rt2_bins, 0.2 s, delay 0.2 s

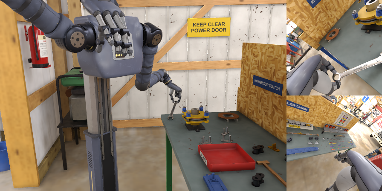R 503 -347 520, 0 0 -100, 100 0 0, 96, tips 15 -12 123, 21 106 124, 4 106 125, -13 107 122, -28 104 102. L -83 630 79, 1 -1 -100, -87 -49 0, 10, tips 15 -30 124, 16 -63 125, 7 -45 63, -10 -43 56, -22 -42 51. Base. Camera 1011 -725 553, -71 67 -24, 69 72 -3

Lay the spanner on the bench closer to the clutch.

0 128 128 128 128 128 128 0 128 128 128 128 128 128 128 128 128 128 128 128 128 128 128 127 130 114 128 128 128 255 128 128 128 128 128 128 128 128 128 128 128 128 128 128 128 128 128 128
